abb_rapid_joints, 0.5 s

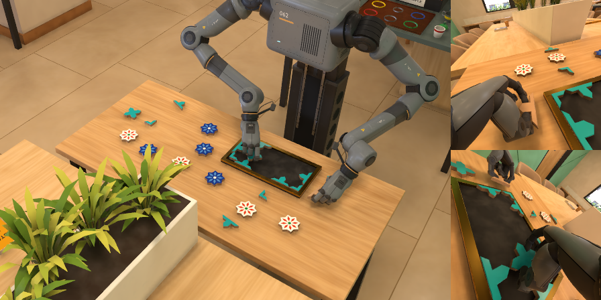R joints 29 48 -87 120 -4 -54 66, 362 -8 17, 0 -1 -100, 80 60 -1, 19, tips 16 22 108, 26 70 109, 6 45 63, -14 43 56. L joints -28 48 -12 120 40 -37 37, 401 294 19, -2 -44 -90, -99 -14 9, 7, tips 17 -29 107, 25 -61 109, 6 -45 64, -13 -41 57. Torso joints 737. Base. Camera 1612 747 1364, -60 -43 -67, -60 80 3
T_ROB_R: MoveAbsJ [28.9,48.3,-87.2,120.5,-3.9,-54.1,66.5], vmax, fine, tool0;
T_ROB_R: g_MoveTo 19.0;
T_ROB_R: Set_thumb [16.2,22.0,107.8];
T_ROB_R: Set_index [26.1,70.4,109.2];
T_ROB_R: Set_middle [5.6,44.5,63.5];
T_ROB_R: Set_ring [-13.6,43.1,56.2];
T_ROB_L: MoveAbsJ [-28.3,48.0,-12.3,119.7,39.5,-37.0,37.4], vmax, fine, tool0;
T_ROB_L: g_MoveTo 7.4;
T_ROB_L: Set_thumb [16.7,-29.0,107.2];
T_ROB_L: Set_index [25.2,-61.2,108.9];
T_ROB_L: Set_middle [5.6,-44.6,64.4];
T_ROB_L: Set_ring [-13.4,-41.4,57.0];
Set_torso [737.1];
Set_base [0.0,0.0,0.0];

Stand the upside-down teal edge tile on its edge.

T_ROB_R: MoveAbsJ [28.9,48.2,-87.2,120.3,-3.9,-54.1,66.5], vmax, fine, tool0;
T_ROB_R: g_MoveTo 4.0;
T_ROB_R: Set_thumb [19.1,34.0,103.9];
T_ROB_R: Set_index [25.1,59.7,105.0];
T_ROB_R: Set_middle [5.6,44.0,64.1];
T_ROB_R: Set_ring [-13.5,43.2,56.1];
T_ROB_L: MoveAbsJ [-26.2,41.6,-15.0,119.9,5.0,-49.9,42.4], vmax, fine, tool0;
T_ROB_L: g_MoveTo 0.0;
T_ROB_L: Set_thumb [18.7,-33.9,105.3];
T_ROB_L: Set_index [25.2,-54.2,105.9];
T_ROB_L: Set_middle [5.6,-44.8,64.1];
T_ROB_L: Set_ring [-13.4,-43.3,56.0];
